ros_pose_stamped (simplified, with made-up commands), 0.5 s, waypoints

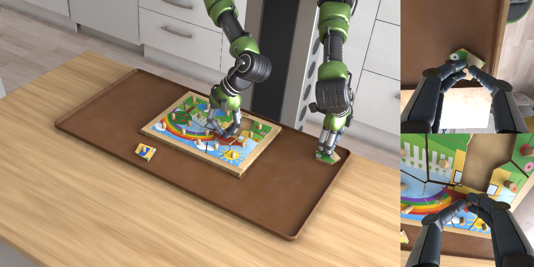R 343 44 46, -2 4 -100, -38 92 4, 1, tips 0 -11 145, 12 8 147, -12 7 146. L 228 327 34, 0 0 -100, -99 16 0, 3, tips 0 11 146, 12 -10 147, -12 -9 147. Base. Camera 1420 594 963, -68 -40 -61, -53 85 4
right_pose: {position: {x: 0.3429, y: 0.0437, z: 0.0461}, orientation: {x: 0.196, y: -0.980, z: -0.020, w: 0.008}}
right_gripper: {position: 0.0013}
right_thumb: {thumb_x: 0.0000, thumb_y: -0.0107, thumb_z: 0.1451}
right_index: {index_x: 0.0115, index_y: 0.0081, index_z: 0.1469}
right_middle: {middle_x: -0.0115, middle_y: 0.0073, middle_z: 0.1464}
left_pose: {position: {x: 0.2280, y: 0.3266, z: 0.0342}, orientation: {x: 0.649, y: -0.760, z: 0.001, w: 0.000}}
left_gripper: {position: 0.0029}
left_thumb: {thumb_x: 0.0000, thumb_y: 0.0107, thumb_z: 0.1457}
left_index: {index_x: 0.0115, index_y: -0.0100, index_z: 0.1469}
left_middle: {middle_x: -0.0115, middle_y: -0.0086, middle_z: 0.1472}
base: {forward: 0.0000, left: 0.0000, turn_left: 0.000}

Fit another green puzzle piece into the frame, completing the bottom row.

right_pose: {position: {x: 0.3449, y: 0.0432, z: 0.0400}, orientation: {x: 0.196, y: -0.980, z: -0.020, w: 0.008}}
right_gripper: {position: 0.0000}
right_thumb: {thumb_x: 0.0000, thumb_y: -0.0090, thumb_z: 0.1446}
right_index: {index_x: 0.0115, index_y: 0.0053, index_z: 0.1459}
right_middle: {middle_x: -0.0115, middle_y: 0.0055, middle_z: 0.1456}
left_pose: {position: {x: 0.2275, y: 0.3270, z: 0.0419}, orientation: {x: 0.649, y: -0.760, z: 0.001, w: 0.000}}
left_gripper: {position: 0.0000}
left_thumb: {thumb_x: 0.0000, thumb_y: 0.0072, thumb_z: 0.1441}
left_index: {index_x: 0.0115, index_y: -0.0074, index_z: 0.1451}
left_middle: {middle_x: -0.0115, middle_y: -0.0057, middle_z: 0.1455}
